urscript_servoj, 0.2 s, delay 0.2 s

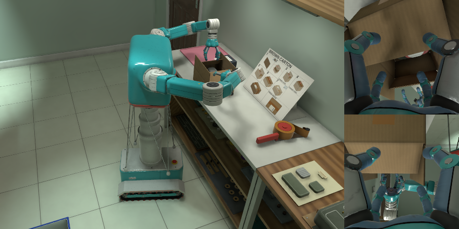R joints 90 63 -82 103 -32 50 66, 433 -78 171, -19 78 -59, -79 23 57, 86, tips 0 -50 123, 49 0 123, 0 50 123, -50 0 123. L joints 72 57 -38 114 99 -101 -69, 418 184 183, 2 -24 -97, 77 62 -14, 86, tips 0 50 123, 49 0 123, 0 -50 123, -50 0 123. Torso joints 352. Base. Camera 20 -1609 1112, 6 79 -61, 100 -6 2
servoj([1.5795, 1.1050, -1.4393, 1.7982, -0.5659, 0.8743, 1.1536]) # right
rq_move(81) # right
set_thumb([0.000, -0.050, 0.123]) # right
set_index([0.049, 0.000, 0.123]) # right
set_middle([0.000, 0.050, 0.123]) # right
set_ring([-0.050, 0.000, 0.123]) # right
servoj([1.2593, 0.9952, -0.6660, 1.9824, 1.7341, -1.7590, -1.1960]) # left
rq_move(81) # left
set_thumb([0.000, 0.050, 0.123]) # left
set_index([0.049, 0.000, 0.123]) # left
set_middle([0.000, -0.050, 0.123]) # left
set_ring([-0.050, 0.000, 0.123]) # left
set_torso([0.352])
set_base([0.000, 0.000, 0.0000])

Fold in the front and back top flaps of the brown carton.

servoj([1.2943, 1.1594, -1.2620, 1.8610, -0.3381, 0.8391, 0.8838]) # right
set_index([0.050, 0.000, 0.123]) # right
servoj([1.4756, 0.9006, -0.8942, 1.8482, 1.7518, -1.7617, -1.3764]) # left
rq_move(80) # left
set_torso([0.354])
set_base([0.000, 0.000, 0.0002])
